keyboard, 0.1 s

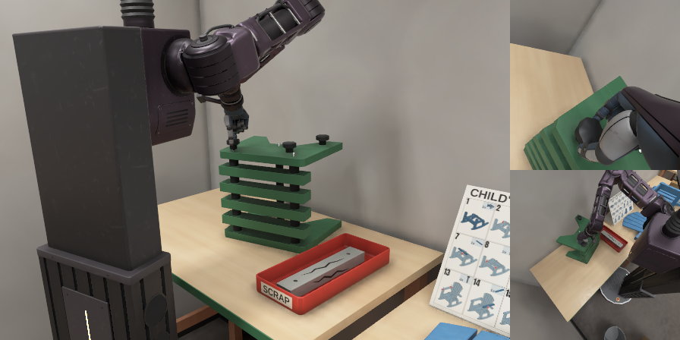R -74 244 1265, -1 100 -6, 16 6 99, 17, tips 12 19 104, 12 60 105, 5 37 53, -9 36 47, -18 35 43. Base. Camera 1290, -1 26 97, 100 4 0

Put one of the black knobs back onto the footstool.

> d1 r1 e3 x15
